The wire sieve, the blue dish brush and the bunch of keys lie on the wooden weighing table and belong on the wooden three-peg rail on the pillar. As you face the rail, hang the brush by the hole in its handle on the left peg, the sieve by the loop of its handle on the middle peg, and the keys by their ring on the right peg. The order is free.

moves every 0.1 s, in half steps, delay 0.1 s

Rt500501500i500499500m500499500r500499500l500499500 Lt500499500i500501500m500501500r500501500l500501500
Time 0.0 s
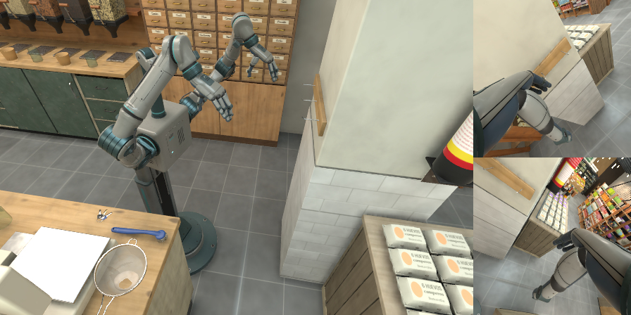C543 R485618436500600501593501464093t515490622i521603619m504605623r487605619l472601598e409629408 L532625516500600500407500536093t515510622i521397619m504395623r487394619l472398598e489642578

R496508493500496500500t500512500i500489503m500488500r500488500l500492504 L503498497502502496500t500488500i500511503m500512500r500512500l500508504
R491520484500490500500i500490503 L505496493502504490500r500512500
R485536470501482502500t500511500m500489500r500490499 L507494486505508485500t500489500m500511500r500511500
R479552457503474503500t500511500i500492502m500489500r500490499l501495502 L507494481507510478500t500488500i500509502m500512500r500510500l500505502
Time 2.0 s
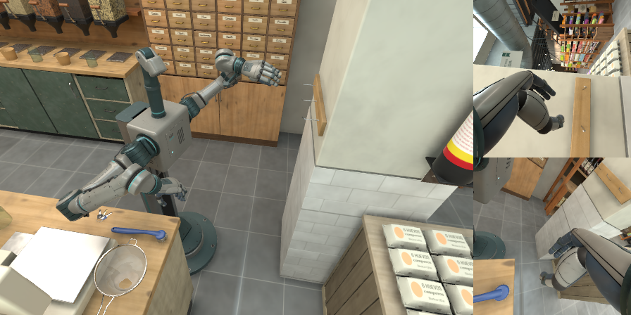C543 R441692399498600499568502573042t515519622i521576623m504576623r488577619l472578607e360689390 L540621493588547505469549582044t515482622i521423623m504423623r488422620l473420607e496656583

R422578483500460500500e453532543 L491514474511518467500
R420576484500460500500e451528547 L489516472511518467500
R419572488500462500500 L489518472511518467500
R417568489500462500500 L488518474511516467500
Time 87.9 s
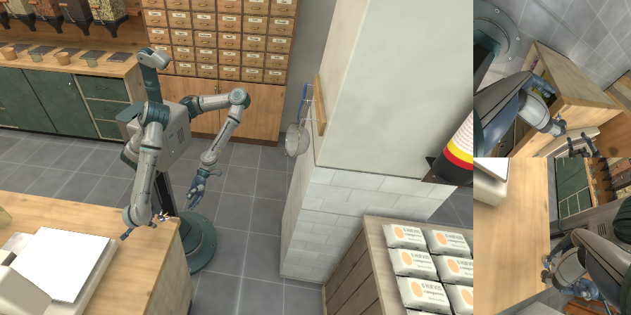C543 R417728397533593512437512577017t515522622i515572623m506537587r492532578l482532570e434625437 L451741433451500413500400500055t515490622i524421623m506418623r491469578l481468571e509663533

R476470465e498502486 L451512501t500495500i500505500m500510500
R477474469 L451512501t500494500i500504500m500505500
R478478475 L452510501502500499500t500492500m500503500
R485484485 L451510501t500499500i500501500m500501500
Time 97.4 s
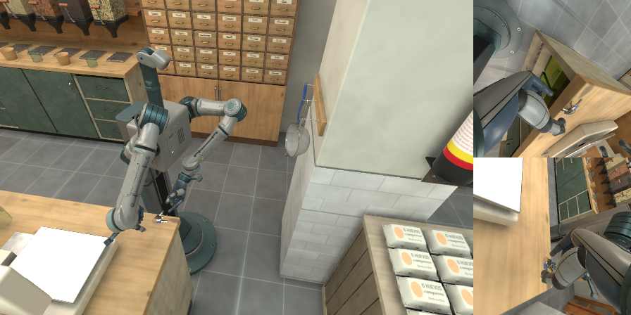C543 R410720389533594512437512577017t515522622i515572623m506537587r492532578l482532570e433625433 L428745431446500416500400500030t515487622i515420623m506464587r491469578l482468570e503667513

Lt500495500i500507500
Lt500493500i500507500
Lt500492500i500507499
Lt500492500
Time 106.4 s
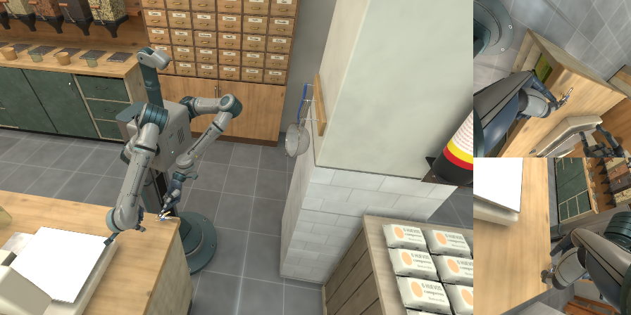C543 R410720389533594512437512577017t515522622i515572623m506537587r492532578l482532570e433625433 L427734421454496411497400506000t518453623i516440622m506464577r492471564l483469557e497659509

L549466488481470491500
L553464489478468489500t499488494i501508498m500501497
L556462491478468489500t499489495i501507499
L559462494478468489500t499487494i501509498r500500499
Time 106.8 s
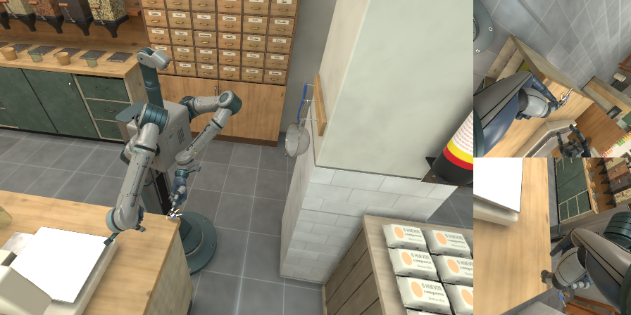C543 R410720389533594512437512577017t515522622i515572623m506537587r492532578l482532570e432625433 L439726419473486405486403518000t518452622i516440622m506464577r492471564l483469557e496655511

L560462493478468489500t499486493i502511497
L561464495478468489500t499484492i502513496m501501497e486482496
L562464497478468489500t499483491i502515495l501500500e486480494
L566462498478468489500t500482491i503517495e486484494
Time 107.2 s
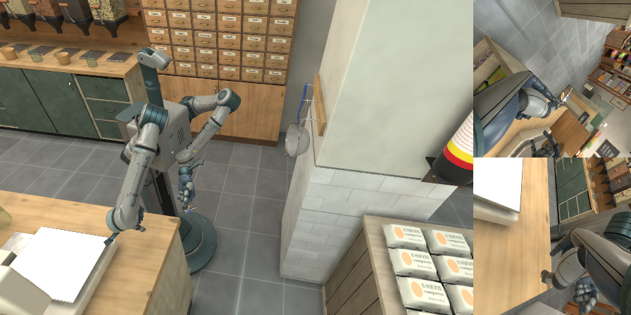C543 R410720389533594512437512577017t515522622i515572623m506537587r492532578l482532570e432625433 L453717418494472404473408529000t518452622i516440622m506464576r492471564l483469557e495652511

L569462501478470489500i503517495e486486496
L571462503476470490500r500500499
L573462507476468490500
L575462508476468490500
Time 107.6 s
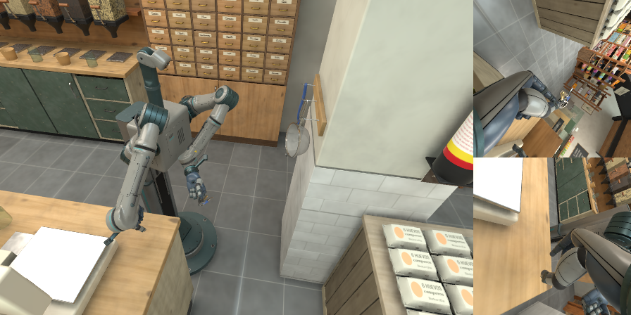C543 R410720389533594512437512577017t515522622i515572623m506537587r492532578l482532570e433625433 L469709419512456411459416536000t518452622i517440622m506464576r492471564l483469557e492649511

L578462511477470492500
L582460517477470492500
L585460522476470490500e488484501
L586460524476468490500e487484499
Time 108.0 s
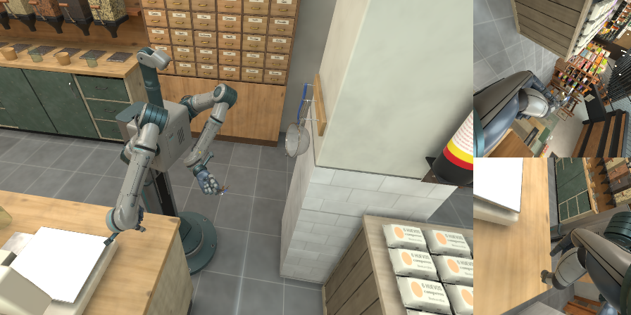C543 R410720389533594512437512577017t515522622i515572623m506537587r492532578l482532570e433625433 L486699423527441424445426538000t518452622i517440622m506464576r492471564l483469557e491647511

L584460526475470492500e492490500
L585462530475470492500
L586462534475470492500
L586462538475470492500
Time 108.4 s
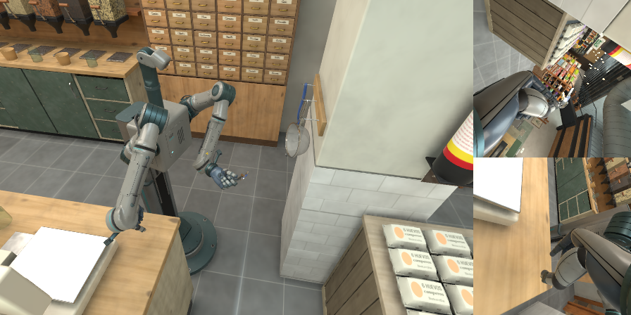C543 R410720389533594512437512577017t515522622i515572623m506537587r492532578l482532570e433625433 L505690430537426443432437537000t518452622i517440622m506464576r492471564l483469557e489644511

L584464539475470492500t499481490
L580464540475472492500
L576466541473472493500
L572466540473470493500
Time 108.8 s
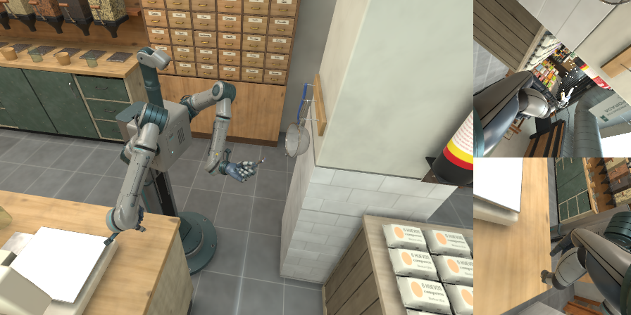C543 R410720389533594512437512577017t515522622i515572623m506537587r492532578l482532570e433625433 L523682440542415467421448532000t518452622i517440622m506464576r492471564l483469557e489643513

L565468538475472492500t499483492i502514496
L560470537476472494500t499481490i502516495
L558472536474472495500
L553472533473472493500t498483491i502515495
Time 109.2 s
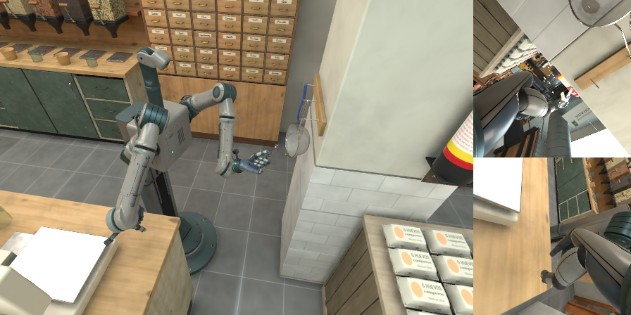C543 R410720389533594512437512577017t515522622i515572623m506537587r492532578l482532570e433625433 L537675450542409493412458523000t518452622i516440622m506464576r492471564l483469557e490644512

L549472532473472493500t498485492i502513496
L545472529473472493500t499483492i503515496
L543472527473474493500t499482491i503517495
L540474524474474495500t498487494i502512497
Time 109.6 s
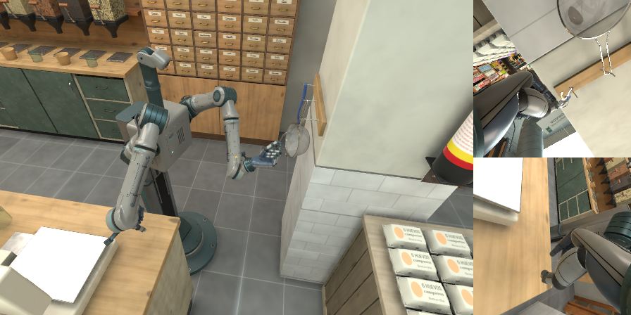C543 R410720389533594512437512577017t515522622i515572623m506537587r492532578l482532570e433625433 L547668457535408520406467512000t518451622i517439622m506464576r492471564l483469557e490647510

L536476523476474494500t497491496i500506499
L530478519477478494500t498490495i501507498
L525482514482482495500i501506499
L515488510487486497500i501508498
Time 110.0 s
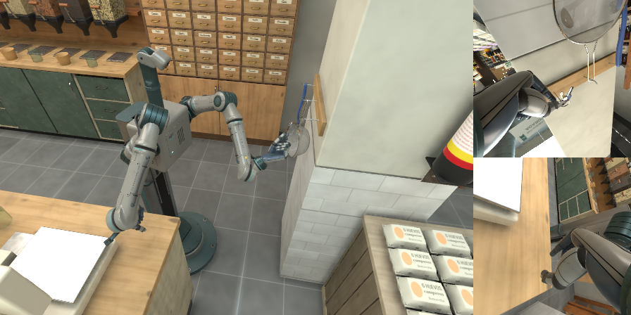C543 R410720389533594512437512577017t515522622i515572623m506537587r492532578l482532570e433625433 L554664463525412541404473500000t517452622i516439622m506464576r492471564l483469557e491651506

L510490507491492498500t498489495i501511497
L505494503496496499500t497491496i501510498
Lt497492496i501508498
L500500500l501500501
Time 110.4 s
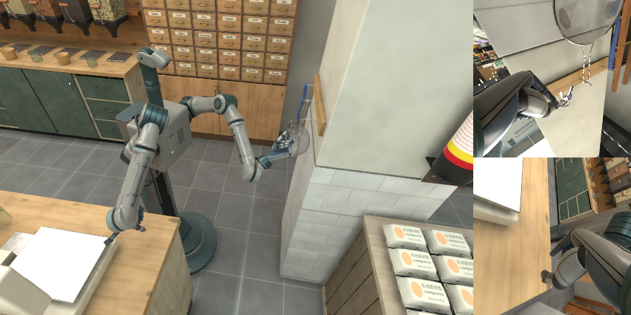C543 R410720389533594512437512577017t515522622i515572623m506537587r492532578l482532570e433625433 L556662465521415548403474496000t517451622i516439622m506464576r492471564l483469557e491654505

Lt498491496m500502498r499499499
Li501507499
hold
L500498500
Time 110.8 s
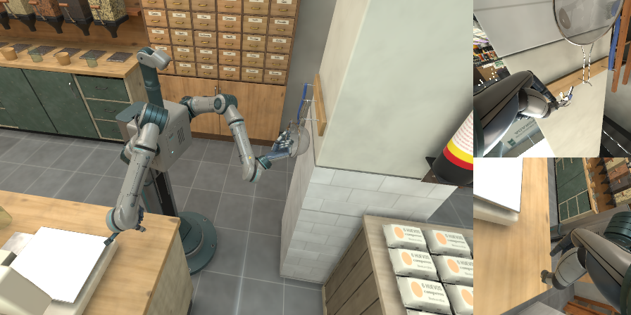C543 R410720389533594512437512577017t515522622i515572623m506537587r492532578l482532570e433625433 L556662465521414547403474496000t517452622i516440622m506465576r492471564l483470557e491654505

L505490496
L510480491
L515474487
L517470487
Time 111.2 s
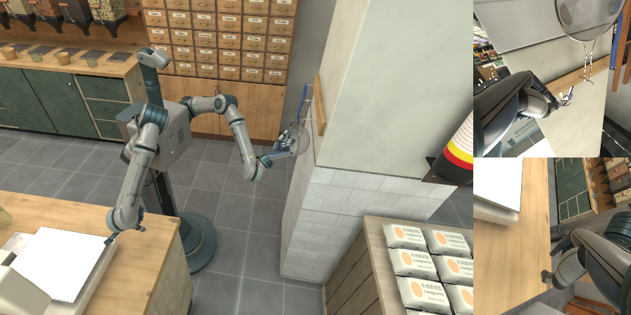C543 R410720389533594512437512577017t515522622i515572623m506537587r492532578l482532570e433625433 L557659463521415548403474496000t517452622i516440622m506465576r492471564l483470557e491654505

L518470489
L516472489t498490496m501501497
L512478490
L508484492
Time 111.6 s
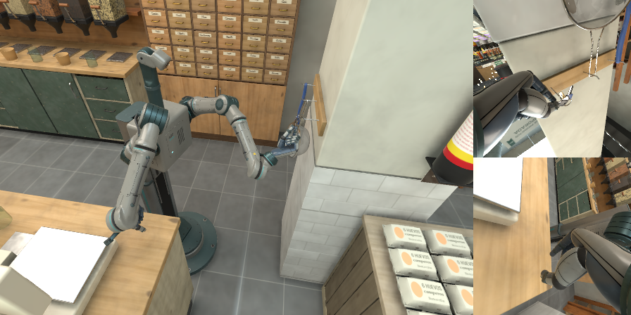C543 R410720389533594512437512577017t515522622i515572623m506537587r492532578l482532570e433625433 L561653461521415548403474496000t517452622i516440622m506465576r492471564l483470557e493656505

L503492495
hold
hold
hold
